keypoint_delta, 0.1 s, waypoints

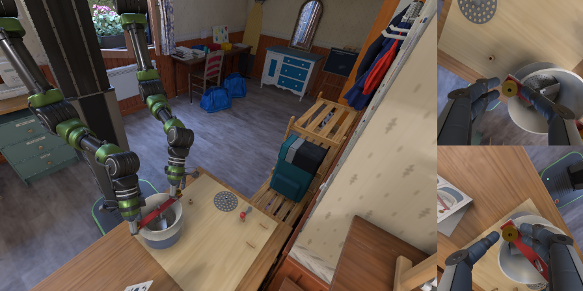R -239 673 390, -2 100 4, -32 -5 95, 35, tips 0 -27 146, 12 25 146, -12 25 147. L -118 673 539, 0 100 4, -18 4 -98, 34, tips 0 26 146, 12 -25 147, -12 -25 146. Base. Camera 1654, 4 62 78, 100 -7 0

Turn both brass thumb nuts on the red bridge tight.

R500500500511499509487500486t500501500i500500500m500500500 L501500499518499493476500502t500500500i500500500m500500500 B501500500
